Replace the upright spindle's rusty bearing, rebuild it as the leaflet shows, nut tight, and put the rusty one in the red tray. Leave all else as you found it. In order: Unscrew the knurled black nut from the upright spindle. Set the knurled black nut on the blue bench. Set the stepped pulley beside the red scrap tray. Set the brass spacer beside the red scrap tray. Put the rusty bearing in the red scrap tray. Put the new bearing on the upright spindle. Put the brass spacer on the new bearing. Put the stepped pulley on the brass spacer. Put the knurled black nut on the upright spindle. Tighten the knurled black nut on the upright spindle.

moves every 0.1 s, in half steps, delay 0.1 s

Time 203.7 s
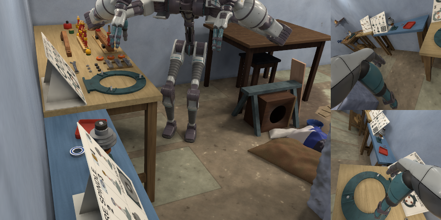C529 R448620658500600499474499403119t521486652i530630654m506630655e391616765 L578615643500600500525500597119t522514652i530370654m506370654e682613703

hold
R500494500e498488501 L500492500e493506498
R500476500e497466505 L500478500e482512495
R500456500e497444508 L500460500e475506493
R501446502e497436508 L501450502e472494493
R501446502e497436508 L501446502499500498500e475486493
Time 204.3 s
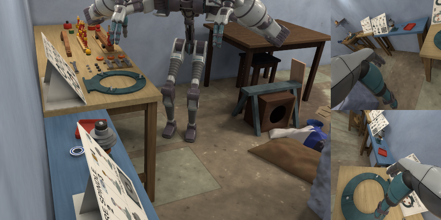C529 R448614658500600499474499403119t521486652i530630654m506630655e391609766 L579608642500600500525500597119t522514652i530370654m506370654e679614702

R500452500e498442507 L500452500e475486493
R499468498e499454508 L499466498e476492497
Re499474508 Le479506497
L499500498
L499506498502500499500
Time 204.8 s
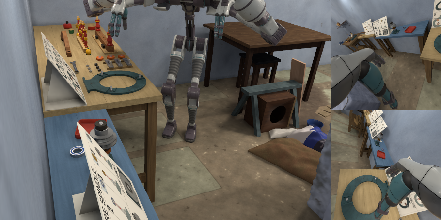C529 R448605658500600499474499403119t521486652i530630654m506630655e391596768 L579600643500600500526500597119t522514652i530370654m506370654e673612701

hold
R500498500
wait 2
Ri501500500m501500500
Ri503500500m502500500
Ri503500500m503500500
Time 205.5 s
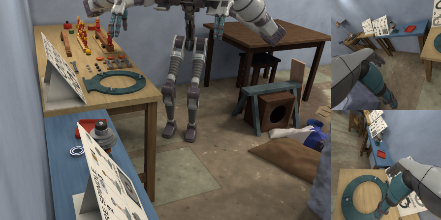C529 R448605658500600499474499403119t521486652i530630654m506630655e391596768 L578600642501600500525499597119t522514652i530370654m506370654e672613700

hold
hold
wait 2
R507498502500506500500i501497501m500499500 L506492510e518484508
R517496507500512500500t500504501i501493501m500496500 L516486521e536464516
R529492512500522500500t500507501i500490501m500492500 L525480531e552448526
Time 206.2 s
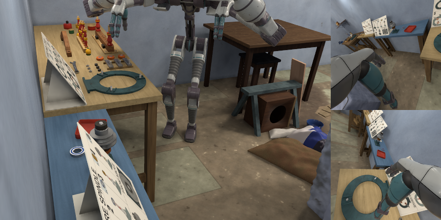C529 R448606658500600499473499404119t521486652i533629654m509630655e391596768 L579600643501600500526499597119t522514652i530370654m506370654e673611701

R537490515500528500500t500510501i500490500m500490500 L529480539e553450530
R544488517501534502500t500510501i500490500m500489500e520484456 L526478533e542462527
R547490517501538502500t500510500i500490500m500490500e520460453 L517484522
R549488516501540502500t500511500i500490500m500489500e519442452 L509492511
R550488517501538502500t500510500i500491500m500489500e520432453
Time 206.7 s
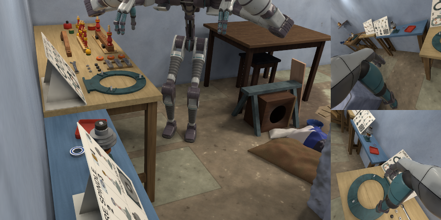C529 R458603662500600499449499414094t522500654i534612655m509616654e395592759 L585595651501600500525500597119t522514652i530370654m506370654e684601707

R550488517501538502500t500509500i500496500m500495500e524430452
R550486517501538502500t500503500i500497500m500495500e530422452
R548488519501538502500t500503500e533408455
R547486517501538502500t500503500i500498500e532386464
R547488517501538502500t500499500i500499500e539376469 Le499502498
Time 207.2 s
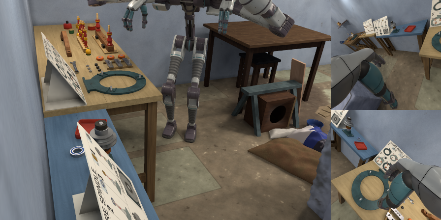C529 R471600666500600499422499437073t522511653i534604655m509605654e401573747 L585594651501600500525500597119t522514652i530370654m506370654e685600708

R550484517500538500500t499500500e546378470
R548486519502538499500t500512499i500494499m500494499e554388471
R547486517503538500500t500500499i500501500m500499500e558396473
R547486517501538502500t500499500i500502500e563408471
R550488517500538500500e564420473
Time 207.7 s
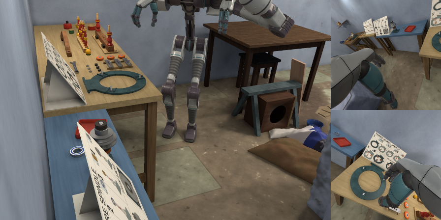C529 R483598671500600499405500468062t521518653i533600654m509601654e413543740 L585594651501600500525499597119t522514652i530370654m506370654e684601707

R547488517500536500500e560432477
R542490514502532499500e554448479
R531492510502524499500e542460487
R522494507502516499500e530470492
Re516484497
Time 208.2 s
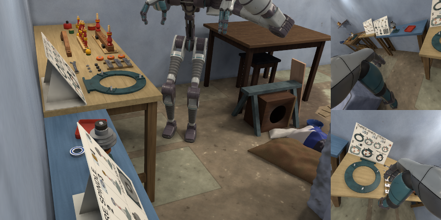C529 R495595675500600499400500497070t521513653i534603655m509603654e427527735 L585594651501600500525499597119t522514652i530370654m506370654e684601707

hold
hold
R500500500
hold
L500500500 B501501499
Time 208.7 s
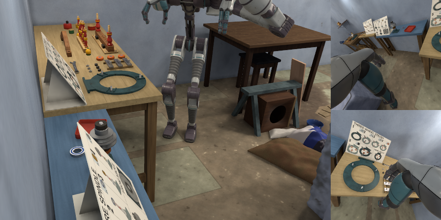C529 R496595676500600500400500501070t521513653i534603655m509603654e429524734 L585594651501600500525500597119t522514652i530370654m506370654e684601707

B503503498
B505506497
B507508496
B510510494
B513513493
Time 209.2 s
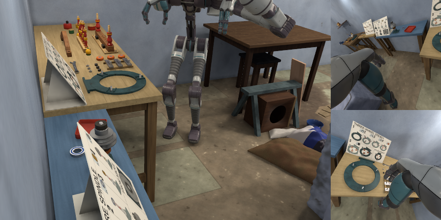C529 R496595673500600500400500501070t521513653i534603655m509603654e430525733 L585594648501600500526500596119t522514652i530370654m506370654e685601704

B515516491
B516518490
B518519489
B520521488
B523524486
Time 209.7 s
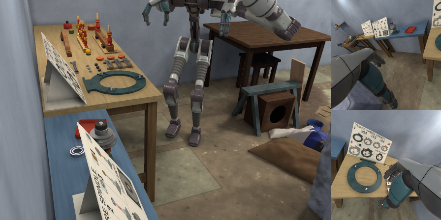C529 R497595665500600500400500505070t521513653i534603655m509603654e433525727 L585594637501600500530500595119t522514652i530370654m506370654e687601690

B525526485
B526528484
B528529483
B530531482
B531533482
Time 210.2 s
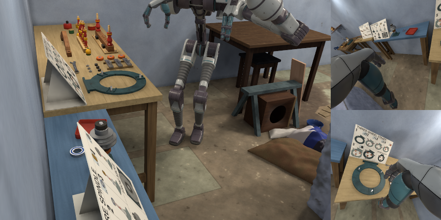C529 R498595652500600500401500511070t521513653i534603655m509603654e437525718 L585594618501600500535500594119t522514652i530370654m506370654e689601666

B532534481
B534535480
B536536479
B536538478
B537539477
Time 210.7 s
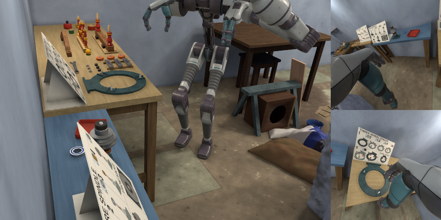C529 R499595634500600500402500518070t521513653i534603655m509603654e443525705 L582594595501600500542500591119t522514652i530370654m506370654e690601636

B538539477
B539540477
B539540477
B539541476
B540541476
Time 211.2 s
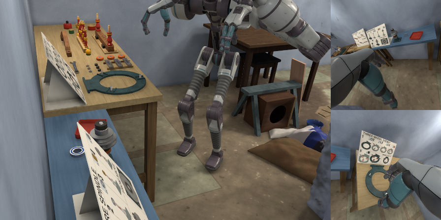C529 R497595614500600500403500526070t521513653i534603655m509603654e447525690 L577594568501600500549500587119t522514652i530370654m506370654e688601600

B540541476
B540541477
B539541477
B539541477
B539540477
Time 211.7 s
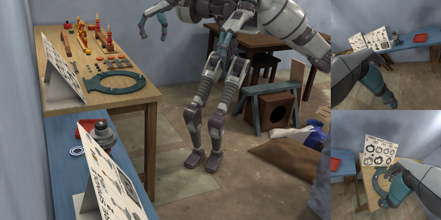C529 R494595594500600500406500534070t521513653i534603655m509603654e451525673 L570594541501600500557499582119t522514652i530370654m506370654e683601563

B538539477
B537539477
B536538478
B536537479
B535536480
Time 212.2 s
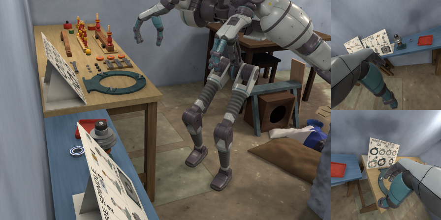C529 R490595575500600500409500542070t521513653i534603655m509603654e453525658 L561594516501600500563499577119t522514652i530370654m506370654e675601529

B533535480
B531533481
B530531482
B529529483
B527528484
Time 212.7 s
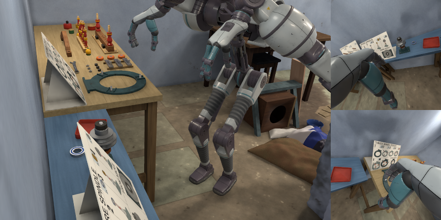C529 R485595559500600500412500548070t521513653i534603655m509603654e454525644 L552594495501600500569499573119t522514652i530370654m506370654e666601500

B525527485
B523525486
B521522487
B519520488
B517518489
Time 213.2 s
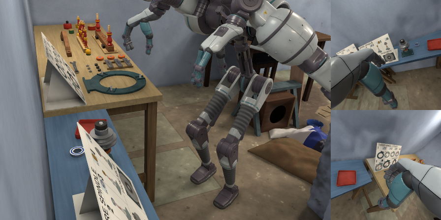C529 R481595547500600500415500553070t521513653i534603655m509603654e454525633 L544595480501600500572499569119t522514652i530370654m506370654e658601478

B515516491
B513513493
B510511494
B508509495
B506507496
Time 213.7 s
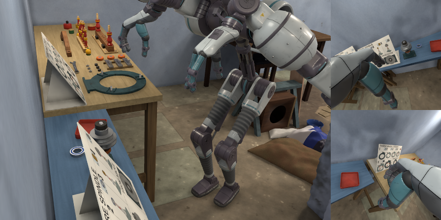C529 R478595541500600500417500555070t521513653i534603655m509603654e454525627 L539595472501600500574499567119t522514652i530370654m506370654e653601466

B504504498
hold
B501502499
B502505497
B504509495
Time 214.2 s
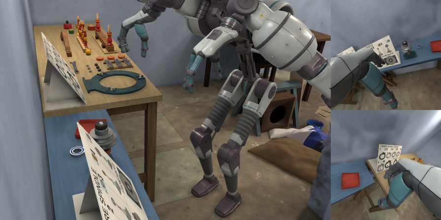C529 R477595540500600500417500556070t521513653i534603655m509603654e454525626 L538594471501600500575500566119t522514652i530370654m506370654e652601462

B506512494
B508516493
B510519491
B512522489
B513525487
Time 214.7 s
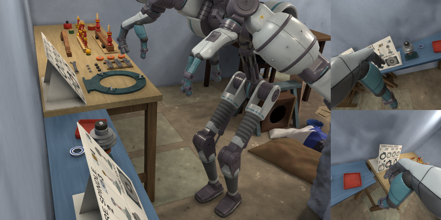C529 R477595535500600500418500558070t521513653i534603655m509603654e456525622 L536594464501600500576500564119t522514652i530370654m506370654e650601454

B514528486
B515531485
B516533484
B517534483
B518536482
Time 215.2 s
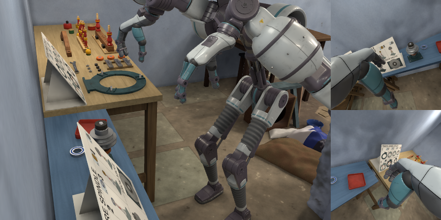C529 R476595525500600500422500562070t521513653i534603655m509603654e459525614 L531594451501600500580500560119t522514652i530370654m506370654e644601436

B519537482
B520539481
B521540481
B521540480
B520540480
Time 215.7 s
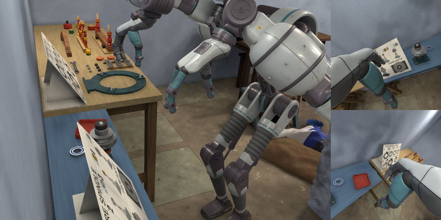C529 R474595513500600500426500567070t521513653i534603655m509603654e464525602 L524594435501600500584500555119t522514652i530370654m506370654e636601412

B520540480
B520540480
B520539480
B520538481
B519537482
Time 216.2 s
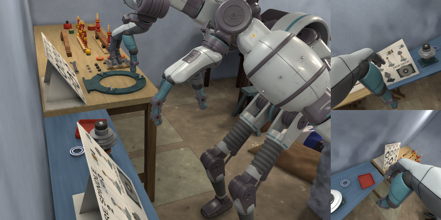C529 R472595500500600500431500573070t521513653i534603655m509603654e468525590 L516594419501600500588500548119t522514652i530370654m506370654e626601388

B518536483
B517534483
B516531484
B514528486
B513526488
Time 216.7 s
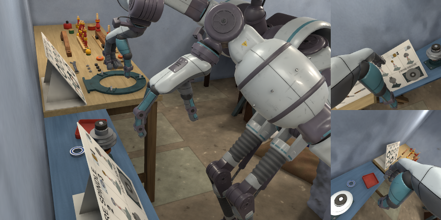C529 R469595489500600500436500577070t521513653i534603655m509603654e470525579 L508594405501600500590499543119t522514652i530370654m506370654e615601367

B512524489
B511521490
B509517491
B507514493
B505510495
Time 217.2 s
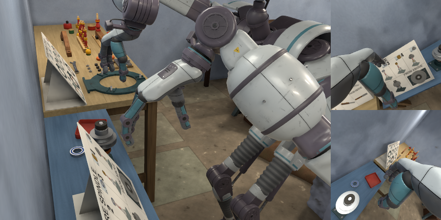C529 R466595482500600500439500579070t521513653i534603655m509603654e471525571 L502595397501600500592499540119t522514652i530370654m506370654e608601354

B503507496
hold
hold
hold
hold
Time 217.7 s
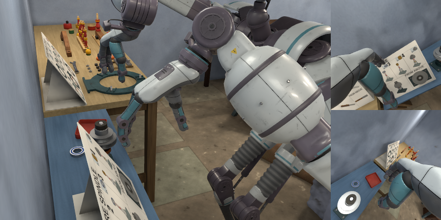C529 R466595481500600500439500580070t521513653i534603655m509603654e472525570 L501594395501600500592499539119t522514652i530370654m506370654e606601351

hold
hold
R498506494500508500500t500502500i500498500m500498500e502494487
R496512490500516500500t500506500i500494500m500494500e507484475
R495516486500526500500t500509500i500491500m500495500e512476465
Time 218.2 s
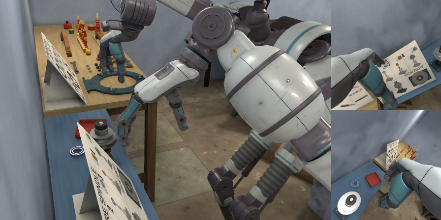C529 R465595480500600500442500582068t521514653i533602655m509602654e472524569 L501594396501600500592500539119t522514652i530370654m506370654e606601351

R493520483500532500500t500504500i500495500m500495500e516472457
R489524478500536500500t500504500i500495500m500495500e517470450
R489530472500536500500t500503500e518472442
R488534471500536500500t500499500i500499500m501500500e515482439
R486536469500536500500t501508499i500495499m500496499e505502442
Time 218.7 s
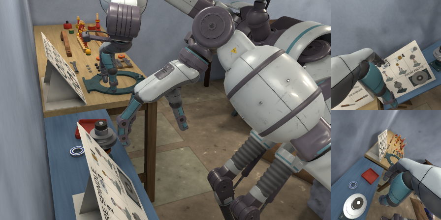C529 R463602475500600500469500595052t521521653i533593655m509594654e476517557 L501594396501600500592500539119t522514652i530370654m506370654e606601351

R485538468500536500500t500501500i500499500m500499500
R484540466500536500500t500505500i500497500m500497500
R485540468500536500500t500498500i500502500m500501500
R486538469498536501500t500499500
R488536471498536501500i500502500m500501500
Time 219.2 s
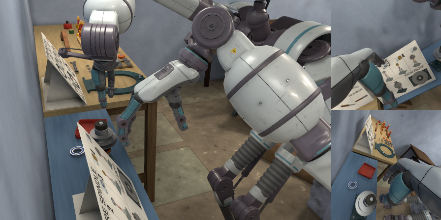C529 R459612467500600500502500600047t522524653i533591654m509592654e475523543 L501594395501600499592500539119t522514652i530370654m506370654e606601351

R489534472500536500500
R490532477500536500500e495528470
R491528481500536500500e497522479
R494522487498536501500e494522490
R496520493498536501500e486534502
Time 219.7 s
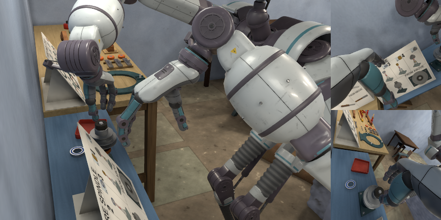C529 R457621460500600501535499594049t521524653i534593654m509593654e473531535 L501594395501600500592500539119t522514652i530370654m506370654e606601351

R497518497500536500500
R497520497500536500500
R497518497500536500500
R499518498499536498500
R500516500499536498500
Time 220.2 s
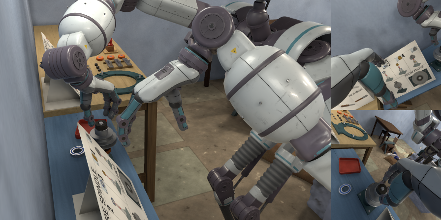C529 R456626459500600501564499577049t521524653i534593654m509593654e470538535 L501594395501600500592500539119t522514652i530370654m506370654e606601351

R500514500498534501500
R500516500500528500500
R500514500499522498500t500502500i500499500m500499500
R500510500499512498500t500505500i500495500m500495500
R500504500t500509500i500492500m500492500
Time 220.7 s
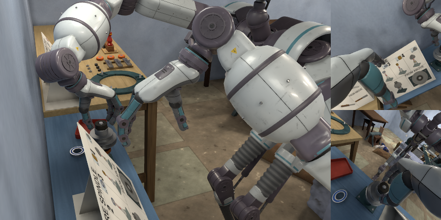C529 R456629459500600500582500558048t521524653i533592654m509592654e468541538 L501594395501600500592500539119t522514652i530370654m506370654e606601351

Rt500510500i500490500m500490500
Rt500503500i500499500m500499500
R500500500t501512497i499495499m500496498
Rt502523493i499490497m499492496
Rt502525492i499488497m499490496
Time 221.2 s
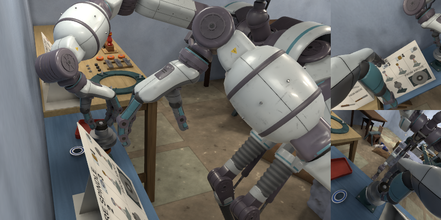C529 R456630459500600500582500558032t522533653i533586655m509584653e468542539 L501594395501600500592500539119t522514652i530370654m506370654e606601351

Rt503527491i498486496m499490496
Rt503529489i498484495m500489496
Rt504532489i498482495m500489496
R501498502500494500500t504534488i498479495m500486496
R501498502500462500500e507492481
R500500503500426500500
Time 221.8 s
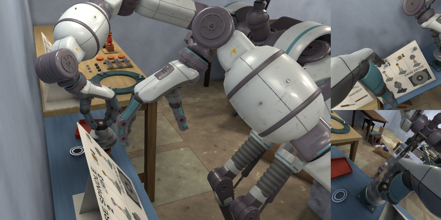C529 R456630459501600500579499561028t522535652i534585655m508581653e468542539 L501594395501600500592500539119t522514652i530370654m506370654e606601351

R497500503500400503500e516476470
R495500504500388503500
R493500504501384502500t499533487i497478493m500489495e516462494
R491502502501384502500e512460511
R491502502501384502500t504532488e508460530
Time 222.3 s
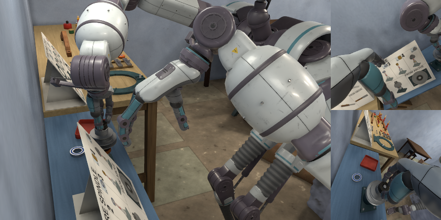C529 R457630459501600500499500600027t519536652i534586655m508581653e471536533 L501594396501600500592500539119t522514652i530370654m506370654e606601351

R492502499498384501500t505524492i498485496m501490496e503464548
R492502499498384501500t503508498i499495499m500496499
R490502498498384501500t502500500i500501500m500499500e499468575
R490504498498384501500t503501500e497474593
R492502497497384500500e494488609
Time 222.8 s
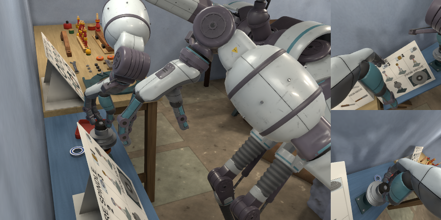C529 R457629460500600501413500550031t515532652i534585654m507582653e472527546 L501594396500600500592500539119t522514652i530370654m506370654e606601351

R493504495497384500500t507506500i500498500m502501501e492502621
R496504498499386498500t505514498i499494499m502496499e492516624
R496502501497390497500t504524495i499490498m501492498e495524622
R496502501496396498500t501526493i499491497m500490496
R494502500496408498500t500511498i500499500m500496499e501524589
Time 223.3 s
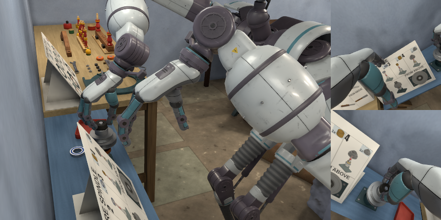C529 R457629460500600502412501453030t521532653i533581654m509583654e471527574 L501594396500600500592500539119t522514652i530370654m506370654e606601351

R493504498496420498500t499499500i500503501m499500500e509502559
R493504498497434497500t499498500i500504501m500501500
R496504498497482497500m500502500e494524524
R496502498497536500500t499499500i500503500m500502500e478558511
R497500500498570501500t499499499i500503500m500503500e473562487
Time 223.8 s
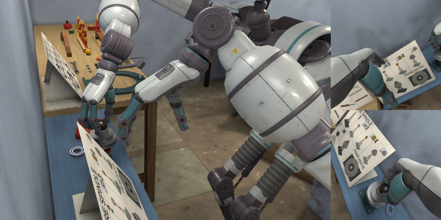C529 R457630459500600501442501419037t521528654i534585655m509585654e471530588 L501594395501600500592500539119t522514652i530370654m506370654e606601351

R497500500498588501500t500497499i500505500m500505500
R500498497498598501500t501497499
R502498496500606503500t501498500e496480389
R502498496503612503500t501500500i500501500
R502500499504616505500
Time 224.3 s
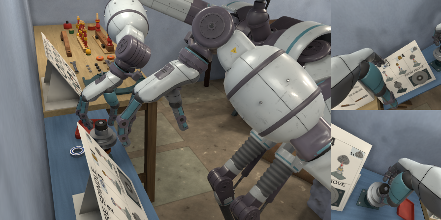C529 R456629459501600498401501490045t521524653i534590655m509590654e467536574 L501594395501600499592500539119t522514652i530370654m506370654e606601351

R502502499504616502500e511486370
R502500499504614502500
R502496499504614502500e520490392
R503498500504616502500e522490404
R500496497503616500500
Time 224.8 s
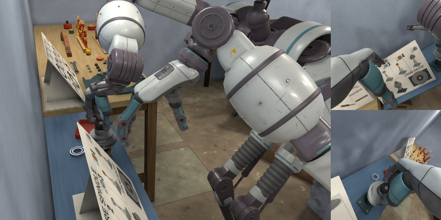C529 R456630459500600498441501580045t521525653i534590655m509590654e469535546 L501594395501600499592499539119t522514652i530370654m506370654e606601351

R500498497503614500500
R500502500502614499500t500501500i500499500m501499500e495536470
R500500500502614499500t500504500i500495500m501495500
R500500500502614499500
R498500501500608497500t500504500i500495500m500495500e484528522
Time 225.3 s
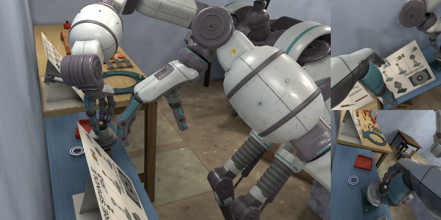C529 R456629459499600500539501592040t521527653i534587655m509587654e470540535 L501594395501600500592500539119t522514652i530370654m506370654e606601351

R497500500500596497500t500503500i500501500m500496500
R499500498499560498500t500503501
R500500497499516498500t500503501m499500500
R502500499499466498500t500499500i500499500m499499500
R500500500499426498500t501509498i499493499m499494498e510488469
